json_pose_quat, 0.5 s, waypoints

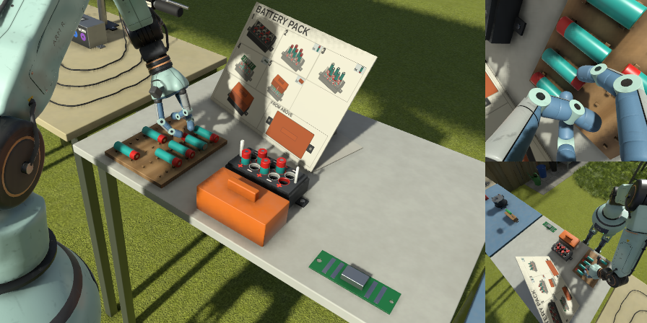R 478 108 52, 1 -53 -85, -1 85 -53, 33, tips 0 28 103, 20 11 146, -20 11 147. Base. Camera -210 -535 662, 66 45 -60, 60 -80 6
{"arm": {"position": [0.478, 0.108, 0.052], "rotation": [0.002, -0.005, 0.962, -0.274], "gripper": 0.033, "thumb": [0.000, 0.028, 0.103], "index": [0.020, 0.011, 0.146], "middle": [-0.020, 0.011, 0.147]}, "base": [0.000, 0.000, 0.000]}

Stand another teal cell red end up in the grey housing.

{"arm": {"position": [0.478, 0.108, 0.036]}}
